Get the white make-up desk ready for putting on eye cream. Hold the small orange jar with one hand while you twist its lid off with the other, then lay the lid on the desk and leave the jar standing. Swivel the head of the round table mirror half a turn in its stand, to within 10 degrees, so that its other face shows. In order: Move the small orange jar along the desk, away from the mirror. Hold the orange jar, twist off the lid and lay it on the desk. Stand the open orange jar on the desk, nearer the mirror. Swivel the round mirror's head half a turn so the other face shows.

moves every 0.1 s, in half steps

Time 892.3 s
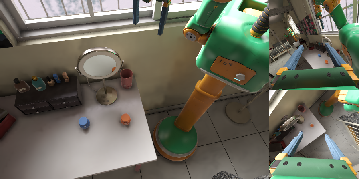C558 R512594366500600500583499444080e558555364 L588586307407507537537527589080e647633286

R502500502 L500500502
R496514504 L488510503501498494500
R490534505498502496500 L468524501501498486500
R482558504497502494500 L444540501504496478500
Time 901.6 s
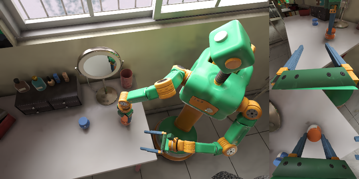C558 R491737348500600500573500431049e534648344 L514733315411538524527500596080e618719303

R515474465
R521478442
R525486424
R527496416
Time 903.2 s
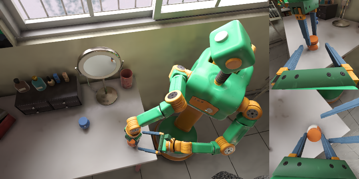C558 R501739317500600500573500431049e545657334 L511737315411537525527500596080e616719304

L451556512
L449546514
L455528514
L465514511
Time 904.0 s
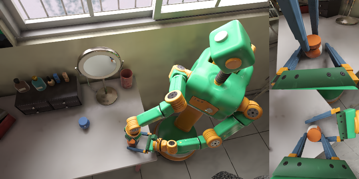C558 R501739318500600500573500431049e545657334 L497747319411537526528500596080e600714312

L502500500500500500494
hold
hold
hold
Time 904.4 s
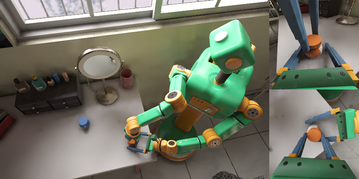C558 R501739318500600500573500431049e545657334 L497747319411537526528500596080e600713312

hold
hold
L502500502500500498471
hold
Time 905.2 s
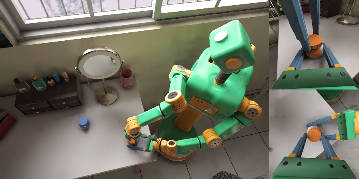C558 R501739318500600501573500431049e545657334 L497747318411537525527500596058e600713312

R502500500498484502500
R502500500498462500500
R502500500500430500500
R500500500500404500500e485486511
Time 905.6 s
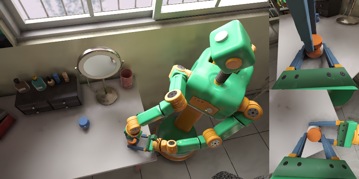C558 R501738318500600500593500463049e545656335 L497747318410537525527500596058e600713312

R500500502500392500500
R500500502500388500500 L502500504
R498500502502386500500
R498500502502388500500
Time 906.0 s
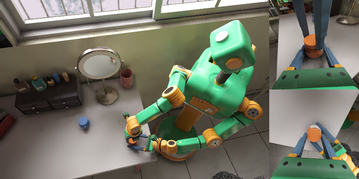C558 R502738318501600500590500544049e542652337 L497747318411537525527499596058e599713312

R498500502502388500500
R496500502500388502500
R496500500500390502500
R496500500502390502500
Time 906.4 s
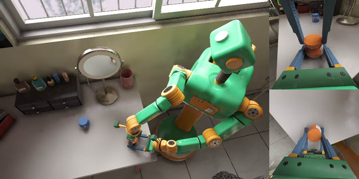C558 R502738318502600499528500596049e541652338 L497747318411537525527499596057e599713313

R496500500502390502500
R496500500500388502500
R496500498500388502500
R496500498500388502500
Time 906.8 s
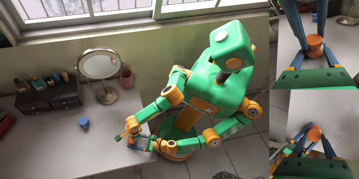C558 R502738319502600500448501585049e540652338 L497747318411537525527499596057e599713313

R496500498500388504500
R496500496500388504500
R496500496500388502500
R496500496500388502500
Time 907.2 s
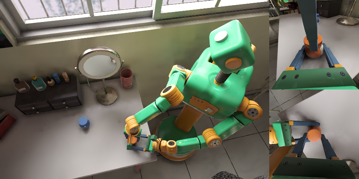C558 R502738319502600501402502518049e540652338 L497747318410537525527499596057e599713312

R498500496498388504500
R498498496498388502500
R498498496500388502500
R500498496500388502500
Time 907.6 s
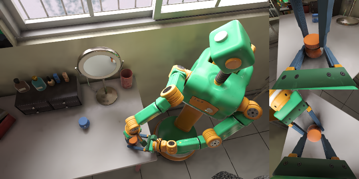C558 R501738319501600501420502440049e541652338 L497747318410536525527500596057e600713312

R500498496498388502500
R500498496498396502500
R502494496498434502500
R502490498500476500500
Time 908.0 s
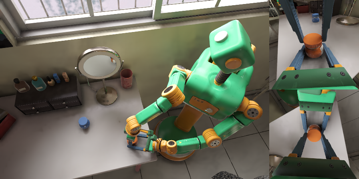C558 R501737318499600501469500405049e542651338 L497747318411537526527499596057e600713312

hold
hold
hold
R496486502498506500500
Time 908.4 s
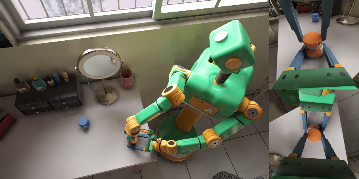C558 R501736318500600501469501405049e542651338 L497747318411537526527499596057e600713312

R483476507498512500500
R460480517500522500500e478512502
R440492525500532500500e462534499 L504500502500500500523
R431506528500536502500e456544502
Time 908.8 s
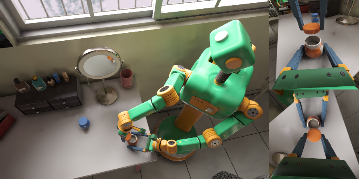C558 R491733322501600500452501412049e537653339 L497747319411537525527500596079e600713312

R434520526500536502500e451552506
R440540523500536502500e451560510
R450556520500534504500 L504498500
R471558512500528504500 L516494497
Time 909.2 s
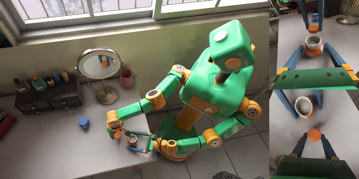C558 R479743327501600501432501427049e526665341 L497747318411537525527500596080e600713312

R490550503500520502500 L531486495
R502532500500510502500 L547478490
R504516500e500522498 L557474485
R504506502 L562468477500498498500
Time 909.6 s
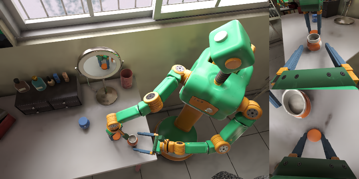C558 R478749327500600501427501432049e524671341 L507743315411538525527500596080e610717306

L565462469499496494500
L565460463497492490500
L562458457497490486500
L562456453497490486500
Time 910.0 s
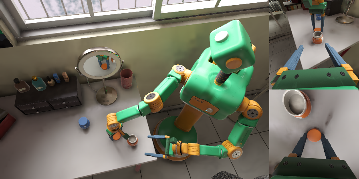C558 R478749327500600500427501432049e524672342 L521734307413546518520500598080e622718299

L562458453497492486500
L554464460497492488500
L539472471499494492500
L519484486
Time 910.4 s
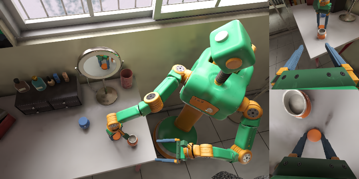C558 R478749327500600500427501432049e524672342 L531727299416552513515500599080e629714293

hold
hold
hold
R502500502500500500500
hold
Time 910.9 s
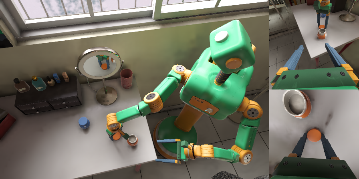C558 R478749327501600500427501432049e524672342 L531726299416552513515500599080e630713293

hold
hold
R502500500500500500519
hold
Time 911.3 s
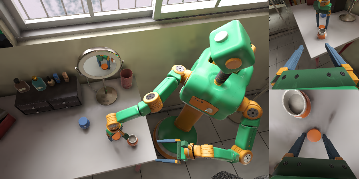C558 R478749327501600501427501432068e524672342 L531726299416552513515500599080e630713293

R502500502500500502500
hold
hold
hold
R504498500
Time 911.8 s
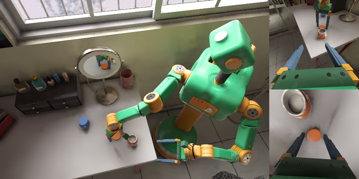C558 R478749327500600500427500432068e524672341 L531726299416552513515500599080e630713293

R504486500498506500503
R504472500492514499508
R504456498488522497500
R504446498486528497504
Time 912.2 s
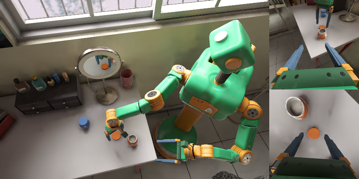C558 R478742326501600494419497441080e525667342 L531726299416552513515500599080e630713293

R508446499484532497500
R512452497482532496500
R522470498484530497500
R532486497484532497500
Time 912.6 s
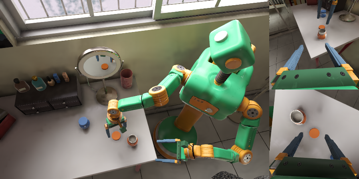C558 R481733326501598481407493463080e528658342 L531727299416552513515500599080e630713293

R536496497484532497500
R538498497484530497500
R538500497484530497500
R536500497482532496500
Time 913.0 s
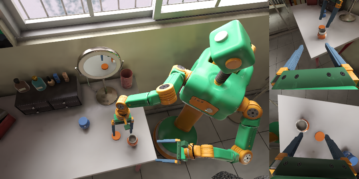C558 R489733325496595470401492487080e535652340 L531726299416552513515500599080e630713293

R536498499482532496500
R536498499484530497500
R538498499484530495500
R536498499484530495500
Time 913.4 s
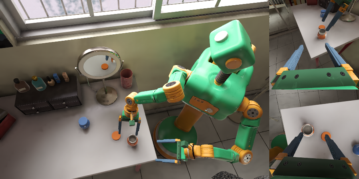C558 R496733324490591459401495512080e541647340 L531726299416552513515500599080e630713293

R536498497482530496500
R534498497482530496500
R530498501486526497500
R524500502490520497500
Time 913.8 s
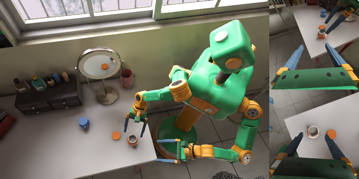C558 R502732324482586452406498533080e547645340 L531726299416552513515500599080e630713293

R514500501494512498500
hold
hold
hold
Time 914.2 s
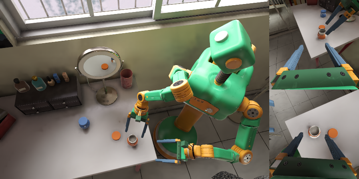C558 R503732324481586452407500536080e548645340 L531726299416552513515500599080e630713293

hold
R499516492e488510497
R494536481
R492548475 L502500500
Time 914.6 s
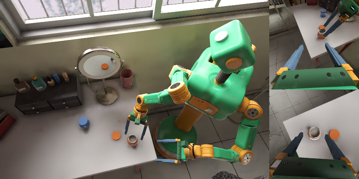C558 R502737321482586452407500536080e546647339 L531726299416552513515500599080e630713293

R490550473
R494540477
R497526488
R498512496
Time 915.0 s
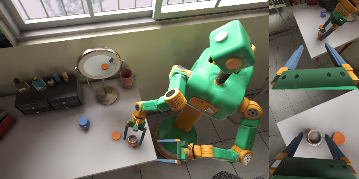C558 R501745317482586452407500536080e544654335 L531726299416552513515500599080e630713293

hold
hold
R502498500500500500494
hold
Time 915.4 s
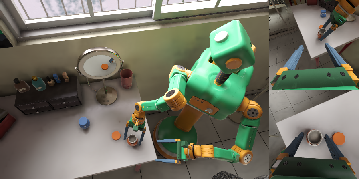C558 R501745317482586452407500536074e544655335 L531727299416552513515500599080e630713293

R500500500
hold
hold
R502500500500500500471
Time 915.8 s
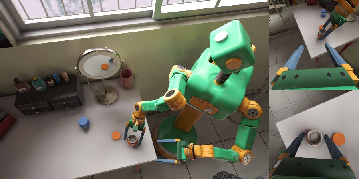C558 R501745317482586452407500536064e543655335 L531726299416552513515500599080e630713293

hold
hold
hold
hold
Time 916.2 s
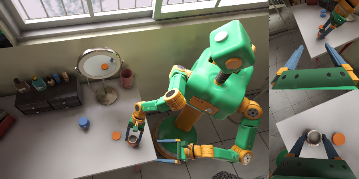C558 R501745317482586452407500536058e543655335 L531726299416552513515500599080e630713293

hold
R499488506
R497478516
R491474537e483478517
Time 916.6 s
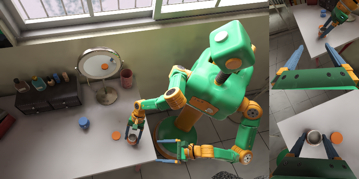C558 R500742319482586452407500536058e544653336 L531727299416552513515500599080e630713293

R485480561e466482523
R477488576e452492526
R475496582
R475502586
